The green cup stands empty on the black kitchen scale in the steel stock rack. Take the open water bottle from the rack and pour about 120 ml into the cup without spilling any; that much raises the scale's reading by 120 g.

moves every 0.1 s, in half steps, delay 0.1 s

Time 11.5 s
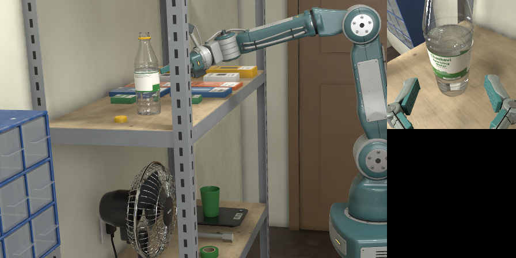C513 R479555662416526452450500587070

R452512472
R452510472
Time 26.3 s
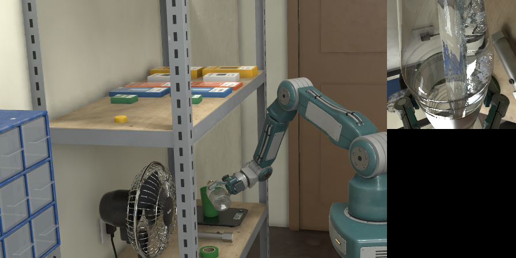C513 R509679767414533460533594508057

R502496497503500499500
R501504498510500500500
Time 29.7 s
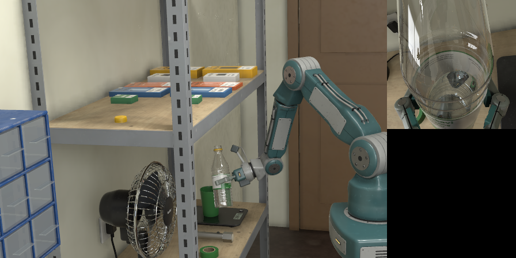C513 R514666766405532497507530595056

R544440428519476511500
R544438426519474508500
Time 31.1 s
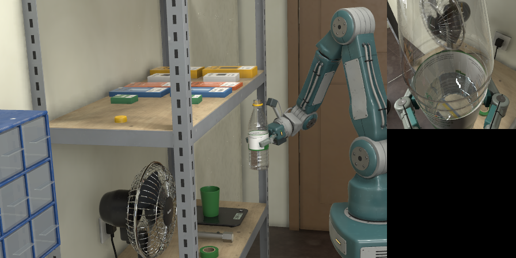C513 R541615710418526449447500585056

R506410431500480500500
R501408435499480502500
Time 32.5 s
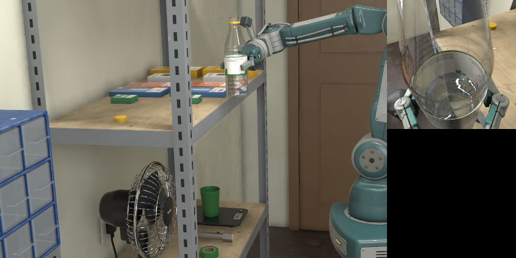C513 R521551664437526427425500566056

R396474475499512502500
R393488480499514502500
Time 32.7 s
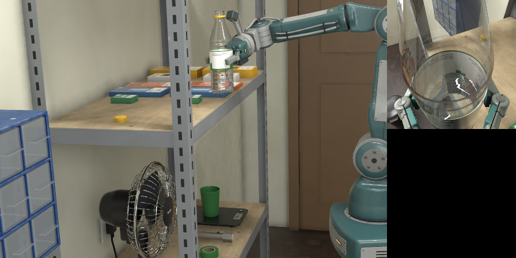C513 R510547660434526430427500568056

R393496482499516502500
R392504484500518500500
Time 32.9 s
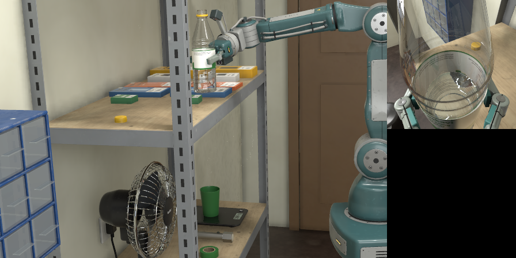C513 R499547658431526433430500572057

R391510486500518500500
R394516488499518502500
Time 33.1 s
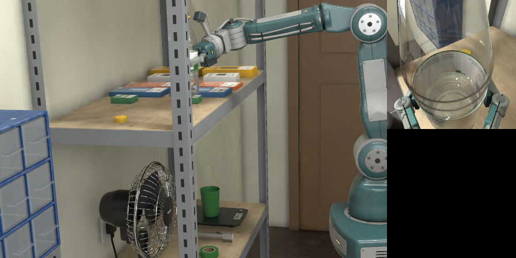C513 R487548655427526437435500576057

R400522490499518502500
R416524491500518500500
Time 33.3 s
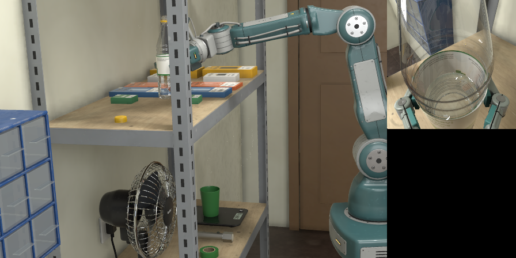C513 R476550653423526442440500580057

R436524495500518500500
R464526500500514500500
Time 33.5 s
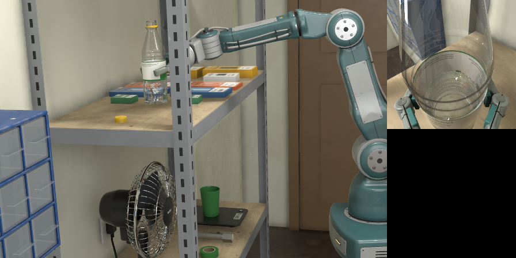C513 R467553652419526447445500583056

R486528503500508500500
R497522505
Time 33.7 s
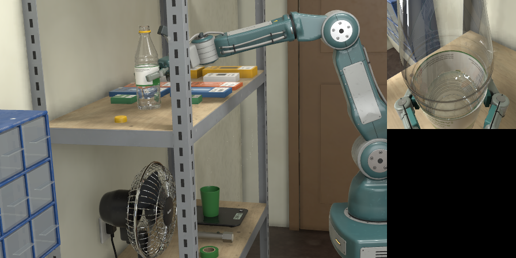C513 R464555652418526450448500585056

R499516504500502500500
R501506503
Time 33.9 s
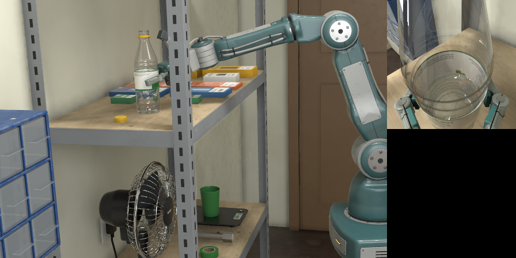C513 R464559652417526451449500586056

hold
hold
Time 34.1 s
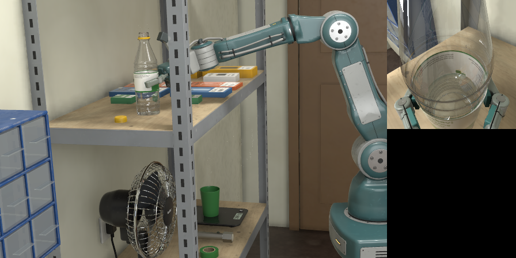C513 R463559652417526451450500586056

hold
hold
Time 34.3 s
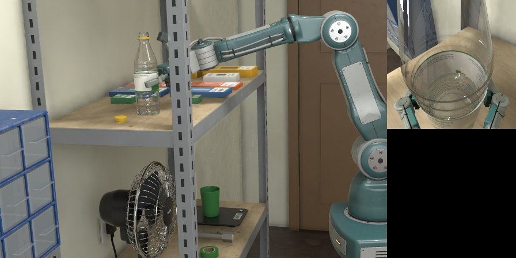C513 R463559652417526451450500586056

R502498504
R503498507
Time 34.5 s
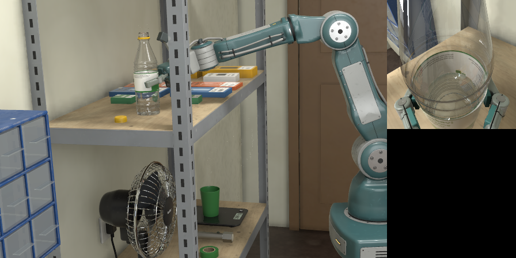C513 R463559652417526451450500586056

hold
hold
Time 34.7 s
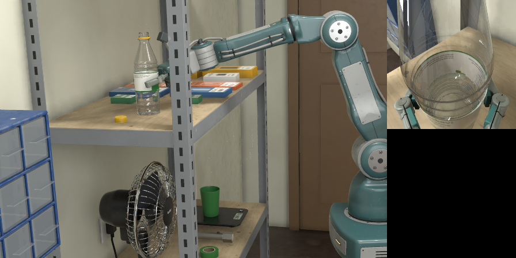C513 R463559652417526451450500586056

hold
R503500502500500500513
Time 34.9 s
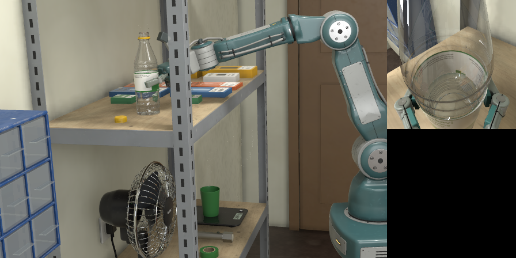C513 R463559652417526451450500586056

hold
hold
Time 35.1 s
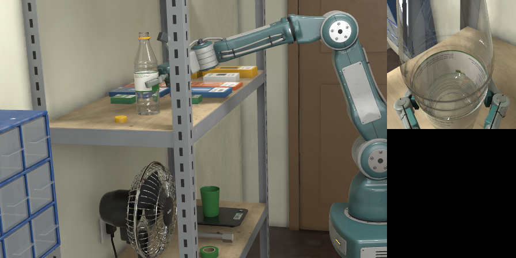C513 R463560652417526451450500586061

hold
R505494503
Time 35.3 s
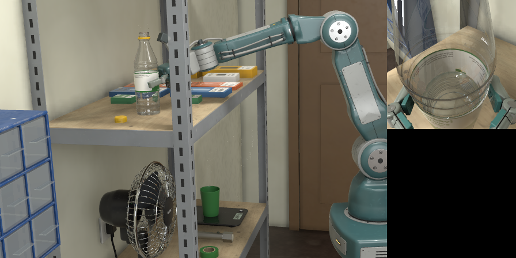C513 R463560652417526451450500586070

R511492505
R521490512
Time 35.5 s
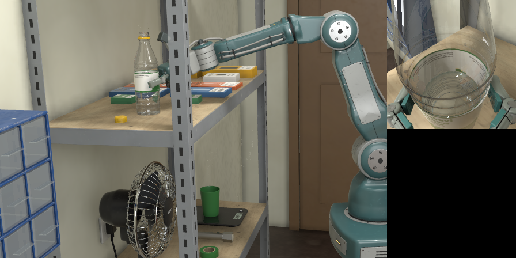C513 R464560653417526451450500586070

R534484518501500498500
R546476524502500497500
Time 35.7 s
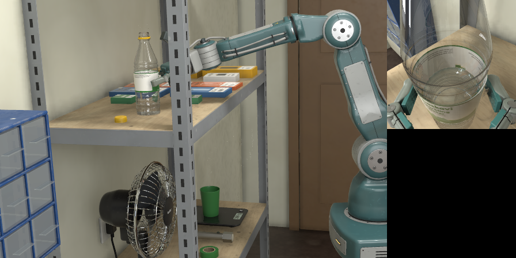C513 R466559654417526451450500586070

R556470531505500493500
R560464536506500487500
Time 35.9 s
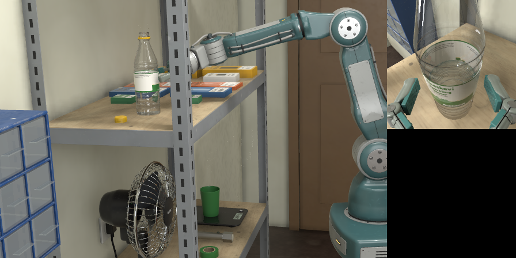C513 R471556657417528452450500586070

R561460535509500484500
R552460531509500484500
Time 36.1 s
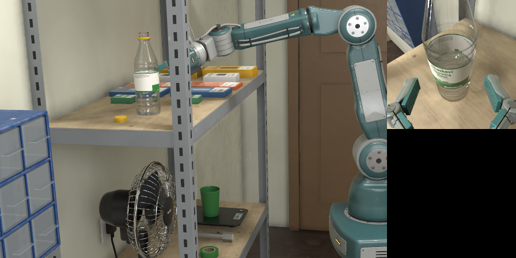C513 R478552661419534452450500586070

R543466525507500486500
R531474519505500489500
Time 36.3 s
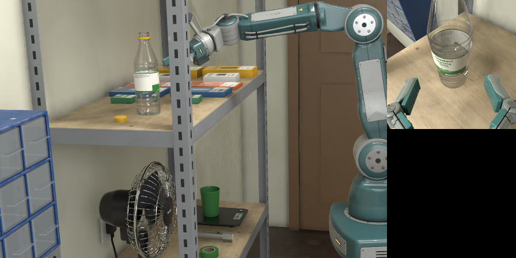C513 R482549663420538453450500586070

R519480511505500493500
R510488507
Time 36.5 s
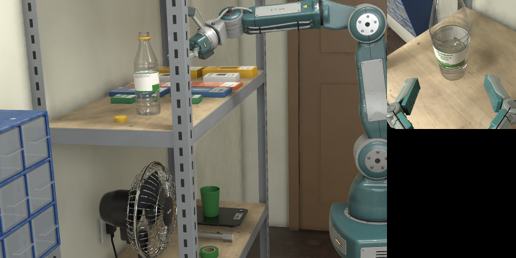C513 R486546666422543454450500586070

R505494503501500498500
hold
